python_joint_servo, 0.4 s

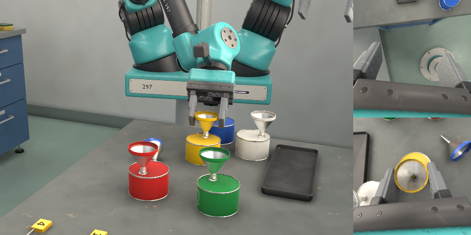R joints -21 56 106 -127 40 -44, 723 62 82, 75 -4 -66, -5 -100 0, 49. L joints -3 5 126 -17 24 164, 506 309 278, 44 -21 -88, -47 -88 -3, 94. Camera 1622 102 382, -94 -11 -32, -12 99 3
right.servo_j([-0.367, 0.986, 1.844, -2.217, 0.704, -0.762])
right.gripper.move(0.049)
left.servo_j([-0.044, 0.086, 2.200, -0.305, 0.424, 2.856])
left.gripper.move(0.094)

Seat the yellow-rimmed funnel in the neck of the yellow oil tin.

right.servo_j([-0.366, 0.987, 1.844, -2.221, 0.706, -0.758])
right.gripper.move(0.071)
